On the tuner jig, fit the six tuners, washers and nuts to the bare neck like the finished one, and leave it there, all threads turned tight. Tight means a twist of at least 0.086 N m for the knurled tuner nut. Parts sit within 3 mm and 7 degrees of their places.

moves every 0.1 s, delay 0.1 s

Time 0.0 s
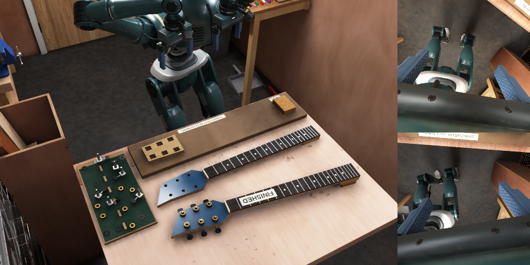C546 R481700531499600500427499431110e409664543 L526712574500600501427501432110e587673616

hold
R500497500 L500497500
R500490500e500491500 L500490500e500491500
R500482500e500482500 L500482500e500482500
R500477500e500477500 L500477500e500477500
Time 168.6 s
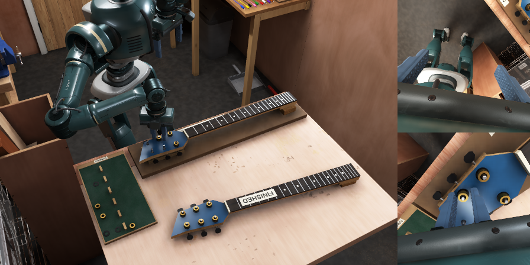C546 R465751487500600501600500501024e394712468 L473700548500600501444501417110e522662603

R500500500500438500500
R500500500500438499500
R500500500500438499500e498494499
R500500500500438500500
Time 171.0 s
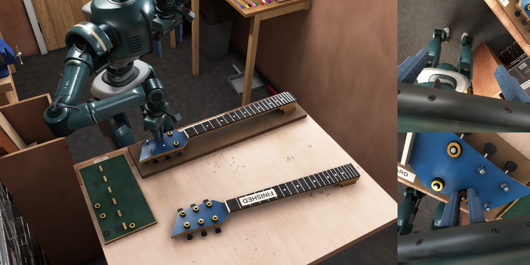C546 R465752487500600500455500411014e394710467 L473700548500600501444501417110e522662603

R500500501501562500500
R500500501501562500500
R500500501500561500500e501498500
R500500501500561501500
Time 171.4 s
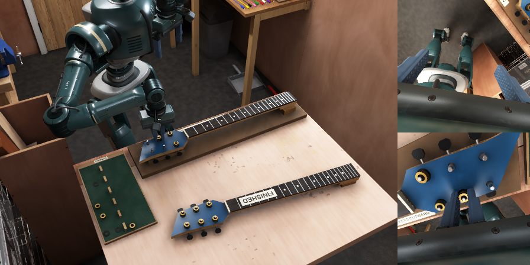C546 R464752487500600500402501479014e394711467 L473700548500600501444501417110e522662603

R500500501501561500500
R500500501501562500500
R501500501500562500500
R501500501500562500500
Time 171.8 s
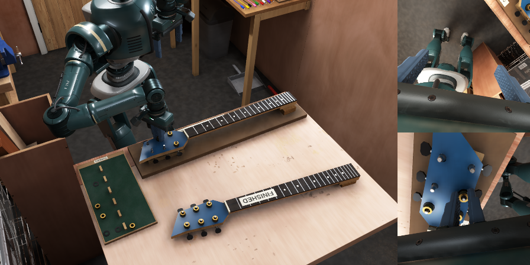C546 R464752487500600500422500563014e393711467 L473700548500600501444501417110e522662603

R501500501501562500500
R501500500501562500500
R501500500501562500500e500498500
R501500500500562500500
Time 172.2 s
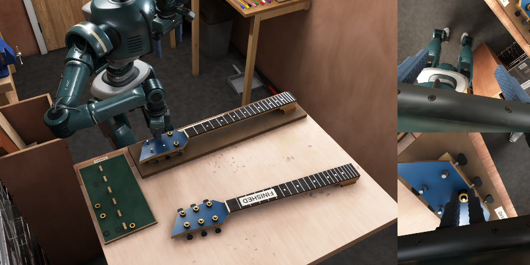C546 R464752487500600501500499600014e394712468 L473700548500600501444501417110e522662603

R501500500500562500500
R501500500500562500500
R501500500500562500500
R501500500500562500500
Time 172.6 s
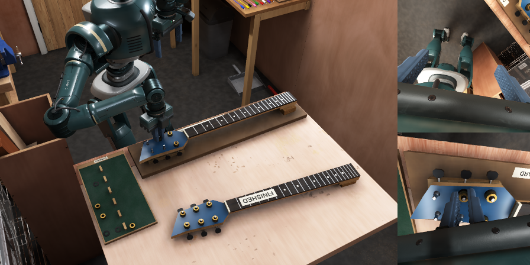C546 R464752487500600500578499562014e394712468 L473700548500600501444501417110e522662603

R501500500501562500500
R500500500501562500500e499499500
R500500500500561500500
R500500500500562501500
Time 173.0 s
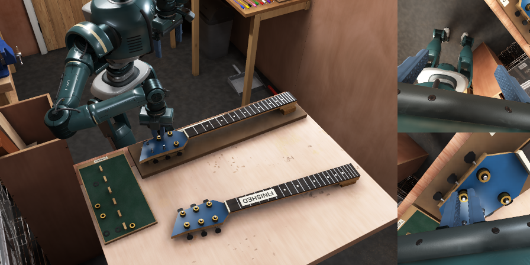C546 R464752487501600501598500479014e394712468 L473700548500600501444501417110e522662603

R500500500501558501500
R500500500501537500500
R500500500500514500500
hold
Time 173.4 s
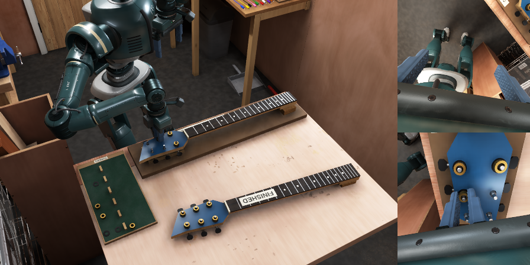C546 R465752487500600501556500417014e394713468 L473700548500600501444501417110e522662603

hold
R500500500500477500510
R500500500500454500500
R500500500500443500500
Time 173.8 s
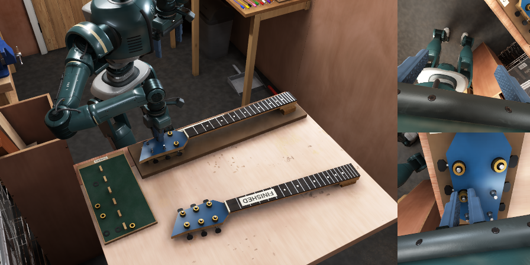C546 R465752487500600500564500423015e394713468 L473700548500600501444501417110e522662603

R500500500500443499500
R500500500500442499500e497495499
R500500500500443500500
R500500500500443500500
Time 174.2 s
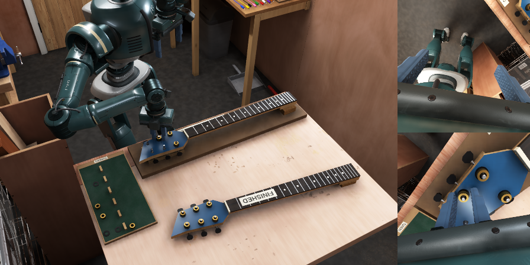C546 R465752487501600501600499495024e394712468 L473700548500600501444501417110e522662603

R500500500500442499500
R500500500500443499500
R500500500499443499500
R500500500499442500500
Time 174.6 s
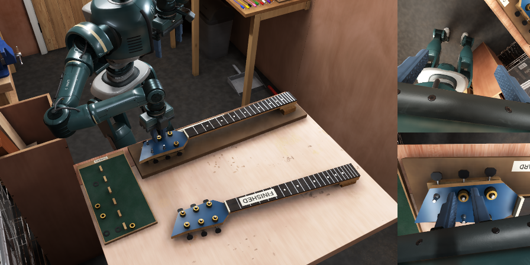C546 R464752487501600501571499570024e394712467 L473700548500600501444501417110e522662603

R500500500500442500500
R500500500500443500500
R500500500500443499500
R500500500500443499500
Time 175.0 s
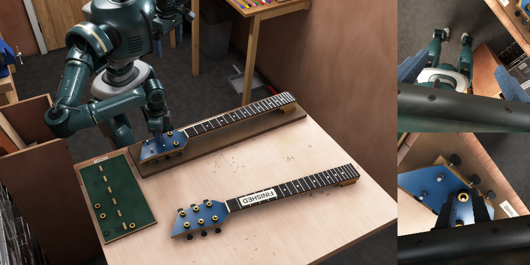C546 R465752487500600501496499600024e394712467 L473700548500600501444501417110e522662603

R500500500500442500500
R500500500500442500500e499495499
R500500500500443500500
R500500500500443499500
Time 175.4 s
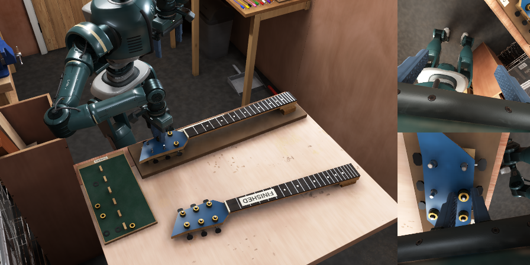C546 R465752487500600501423500564024e394711467 L473700548500600501444501417110e522662603

R500500500500442499500
R500500500500442500500
R500500500500450500485
R500500500500491500500
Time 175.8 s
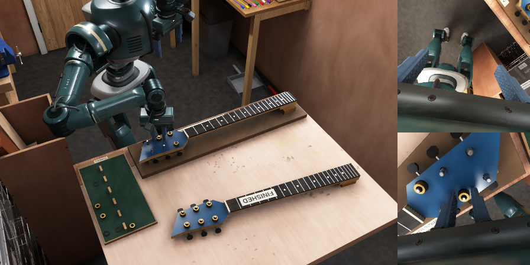C546 R464752487500600501401500487024e394710467 L473700548500600501444501417110e522662603

R500500500500534500500
R500500500500557500500
R500500500500562500500
R500500500500562501494
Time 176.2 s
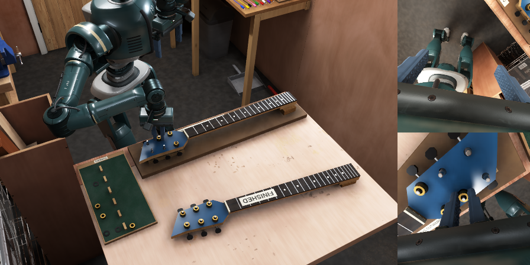C546 R464752487500600501401500512015e393711467 L473700548500600501444501417110e522662603

R500500500500562501500
R500500500500562500500e500498500
R500500500500561500500
R500500500501561500500
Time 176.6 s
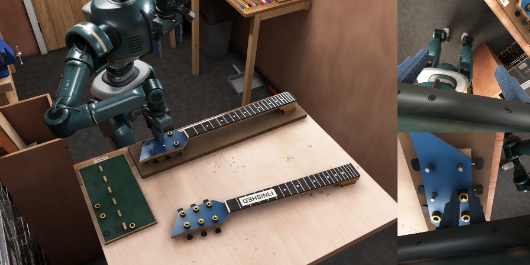C546 R464752487500600500448500585015e394711467 L473700548500600501444501417110e522662603

R500500500501562501500
R500501500500562501500
R501501500500560501500
R501501500500551500500
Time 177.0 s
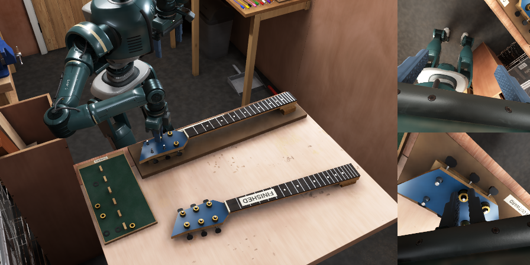C546 R464752487500600501533499595015e394712467 L473700548500600501444501417110e522662603

R500500500500539500500
R500500501500525500500
R500500501500515500500
R500500501500512500500e498497499
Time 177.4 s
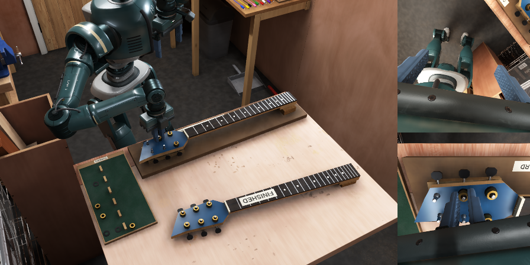C546 R464752487500600500579500561014e394712468 L473700548500600501444501417110e522662603

R500500501501511500500
R500500500500497500500
hold
hold
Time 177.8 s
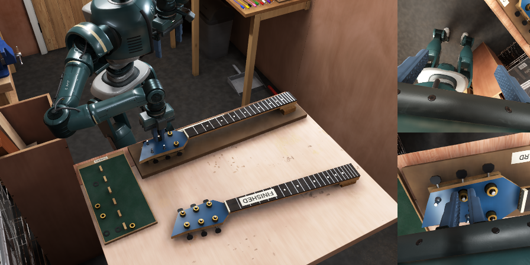C546 R464752487500600500585499553014e394712467 L473700548500600501444501417110e522662603

hold
hold
R500500500500504500500
R500500500500509500500
R500500500500510500500
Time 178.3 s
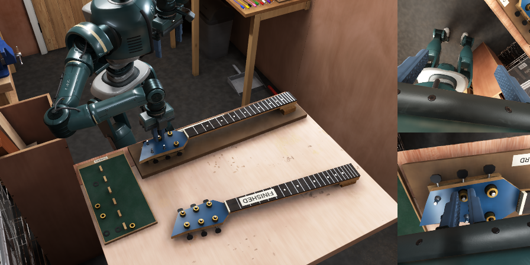C546 R464752487500600500585500553014e394712467 L473700548500600501444501417110e522662603

R500500500500509500500
R500500500500507500500
R500500500500505500500
R500500500500503500500
